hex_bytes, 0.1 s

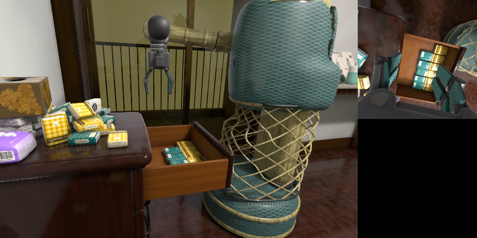R -80 105 742, 0 100 -1, 98 1 20, 79. Base. Camera 872, 1 29 96, 100 -3 0

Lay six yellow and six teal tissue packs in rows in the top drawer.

83076B70F8027F884245A800800800
